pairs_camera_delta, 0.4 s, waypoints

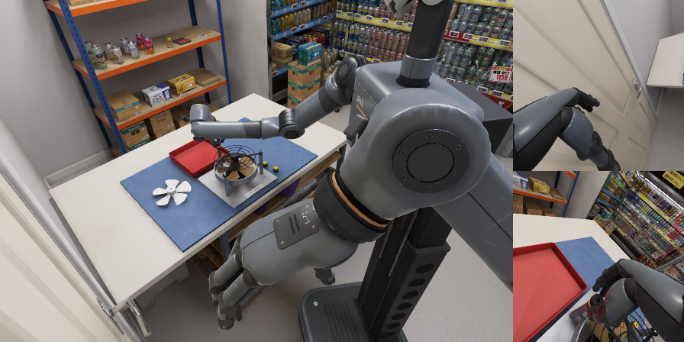R -174 -131 1368, 3 76 65, 47 -59 66, 28, tips 17 24 124, 25 68 125, 6 68 124, -13 40 67. L 23 129 357, 5 76 65, 99 -12 6, 96, tips 17 13 122, 29 -106 123, 6 -107 125, -18 -107 121. Base. Camera 946, -5 -76 -65

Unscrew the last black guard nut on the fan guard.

R: position x=+1 y=+1 z=+0 rotation rx=+0.6 ry=+8.1 rz=+5.9 grip=-9 thumb thumb_x=+0 thumb_y=+0 thumb_z=+0 index index_x=-1 index_y=-11 index_z=+0 middle middle_x=+0 middle_y=-7 middle_z=+0 ring ring_x=+0 ring_y=+0 ring_z=+0 | L: position x=+0 y=+0 z=+0 | base forward=+0 left=+0 turn_left=+0.0
